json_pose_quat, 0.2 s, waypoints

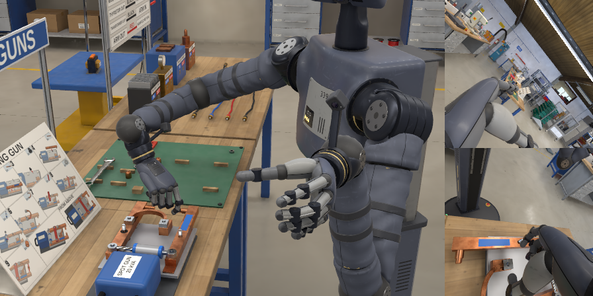R 446 -192 106, 0 -12 -99, -47 88 -11, 36, tips 16 12 114, 15 83 117, 6 44 74, -10 40 66, -22 39 59. L 462 488 501, 100 7 4, 8 -99 -11, 96, tips 15 12 123, 21 -106 124, 4 -106 125, -13 -107 122, -28 -104 102. Base. Camera 737 1124 872, -30 -86 -41, -95 33 -1
{"right": {"position": [0.446, -0.192, 0.106], "rotation": [0.016, 0.240, -0.969, 0.059], "gripper": 0.036, "thumb": [0.016, 0.012, 0.114], "index": [0.015, 0.083, 0.117], "middle": [0.006, 0.044, 0.074], "ring": [-0.010, 0.040, 0.066], "little": [-0.022, 0.039, 0.059]}, "left": {"position": [0.462, 0.488, 0.501], "rotation": [0.066, -0.694, 0.012, -0.717], "gripper": 0.096, "thumb": [0.015, 0.012, 0.123], "index": [0.021, -0.106, 0.124], "middle": [0.004, -0.106, 0.125], "ring": [-0.013, -0.107, 0.122], "little": [-0.028, -0.104, 0.102]}, "base": [0.000, 0.000, 0.000]}

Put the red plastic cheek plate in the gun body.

{"right": {"position": [0.445, -0.191, 0.107], "rotation": [0.007, 0.085, -0.995, 0.056], "gripper": 0.029, "thumb": [0.015, 0.016, 0.111], "index": [0.015, 0.079, 0.115], "middle": [0.006, 0.044, 0.075]}, "left": {"position": [0.462, 0.489, 0.501]}}
